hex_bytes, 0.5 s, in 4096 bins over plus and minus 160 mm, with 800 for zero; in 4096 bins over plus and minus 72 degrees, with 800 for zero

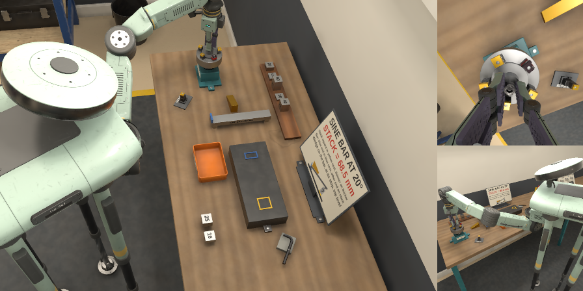R 35 1160 1304, 0 100 0, -27 0 -96, 15. Base. Camera 1329, 5 81 59, 100 -6 0

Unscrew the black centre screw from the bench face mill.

8047FE7FD80A7FF6EDD02800800800
